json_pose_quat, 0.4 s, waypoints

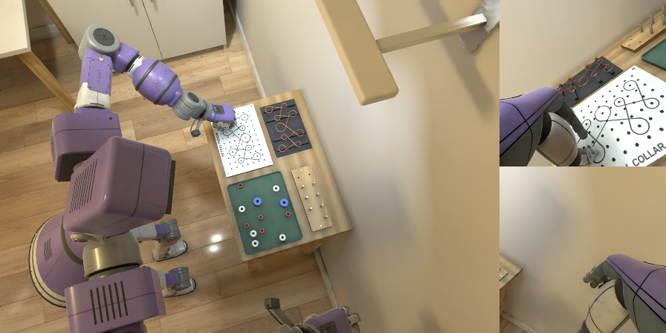R 473 -339 402, 0 0 -100, 100 0 0, 96, tips 15 -12 123, 21 106 124, 4 106 125, -13 107 122. L 412 321 54, 3 0 -100, -100 -1 -3, 8, tips 15 -31 125, 16 -63 126, 7 -44 66, -10 -42 59. Base. Camera 333 -258 1298, 9 32 -94, 96 -27 0
{"right": {"position": [0.473, -0.339, 0.402], "rotation": [0.000, 0.707, 0.707, 0.000], "gripper": 0.096, "thumb": [0.015, -0.012, 0.123], "index": [0.021, 0.106, 0.124], "middle": [0.004, 0.106, 0.125], "ring": [-0.013, 0.107, 0.122]}, "left": {"position": [0.412, 0.321, 0.054], "rotation": [0.010, -0.710, 0.704, -0.011], "gripper": 0.008, "thumb": [0.015, -0.031, 0.125], "index": [0.016, -0.063, 0.126], "middle": [0.007, -0.044, 0.066], "ring": [-0.010, -0.042, 0.059]}, "base": [0.000, 0.000, 0.000]}

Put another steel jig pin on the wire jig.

{"left": {"position": [0.498, 0.202, 0.070], "rotation": [0.007, -0.710, 0.704, -0.006], "gripper": 0.009, "thumb": [0.015, -0.030, 0.125], "index": [0.015, -0.065, 0.126], "middle": [0.007, -0.043, 0.074], "ring": [-0.010, -0.041, 0.065]}}
